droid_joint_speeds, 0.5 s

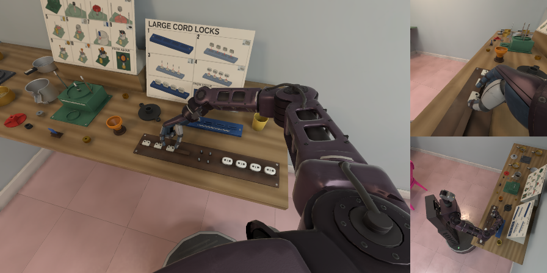R joints 69 39 -94 77 135 -48 -31, 474 -42 35, -51 40 -76, 59 80 2, 20, tips 12 17 105, 12 62 105, 6 37 62, -8 34 55, -18 33 50. Torso joints 639. Base. Head -22 54. Camera 119 -30 549, 54 -22 -81, -38 -93 0

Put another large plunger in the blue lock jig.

[-0.03, -0.01, 0.01, -0.02, 0.00, 0.00, -0.03, 0.76, 0.000, 0.000, 0.000, 0.000, 0.000, 0.000, 0.000, 0.000, 0.000, 0.000, 0.000, 0.000, 0.000, 0.000, 0.000, 0.000, 0.000, 0.000, 0.000, 0.00, 0.00]
